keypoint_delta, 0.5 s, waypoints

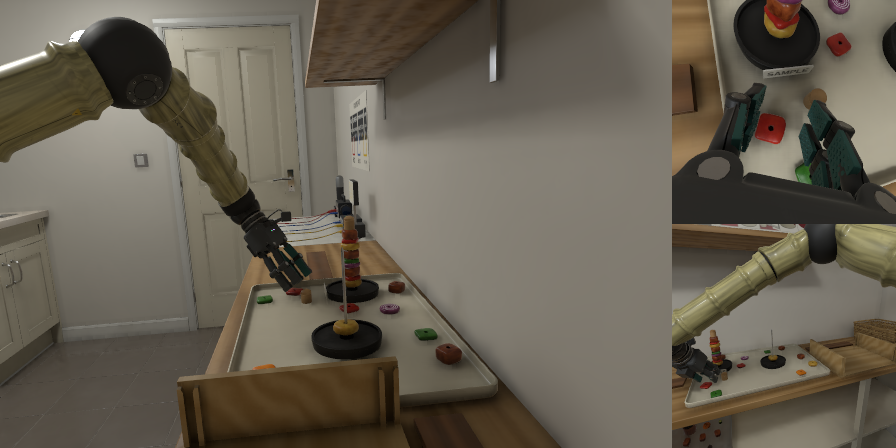R -113 292 973, 57 79 -21, -34 -1 -94, 51. Camera 343, -1 17 98, 100 5 0

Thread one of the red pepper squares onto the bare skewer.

R499516504502499502502500502
